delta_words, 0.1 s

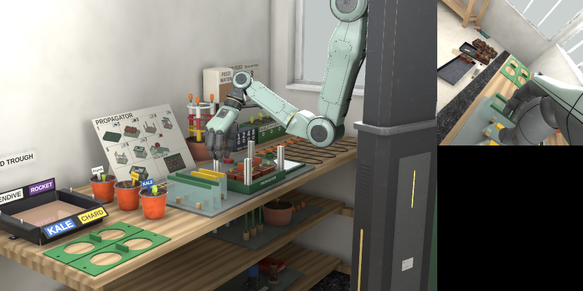R 6 506 1847, -4 100 6, -65 2 -76, 23, tips 20 35 149, 31 77 150, 8 77 149, -13 49 79. Camera 684, 0 25 97, 100 1 0

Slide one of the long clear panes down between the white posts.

R left 38 down 18 near 31 tipnear 2 ccw 1 tipright 1 close 1t500500500i500500499m500499500r500500500
